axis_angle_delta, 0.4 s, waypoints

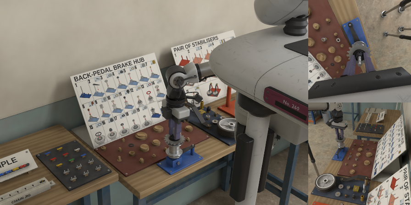R 606 10 131, 0 0 -100, -100 5 0, 25. Camera -443 791 948, 74 -49 -47, -55 -84 1

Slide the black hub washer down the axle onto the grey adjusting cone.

position: 0.0 -0.1 4.9; rotation: -0.60 -0.80 0.05 0.1
